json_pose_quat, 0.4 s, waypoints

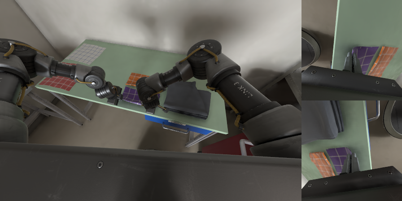R 457 3 838, 36 -8 -93, -91 19 -37, 2. L 506 232 839, 36 -8 -93, 91 -19 37, 3. Base. Head 3 58. Camera 119 5 1453, 53 3 -85, 5 -100 0
{"right": {"position": [0.457, 0.003, 0.838], "rotation": [0.118, -0.619, 0.763, -0.145], "gripper": 0.002}, "left": {"position": [0.506, 0.232, 0.839], "rotation": [0.146, 0.764, 0.618, 0.117], "gripper": 0.003}, "base": [0.000, 0.000, 0.000], "head": [0.051, 1.012]}

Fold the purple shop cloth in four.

{"right": {"position": [0.443, 0.006, 0.827], "rotation": [0.120, -0.619, 0.762, -0.147], "gripper": 0.001}, "left": {"position": [0.492, 0.234, 0.827], "rotation": [0.147, 0.764, 0.618, 0.118], "gripper": 0.005}, "head": [0.048, 1.012]}
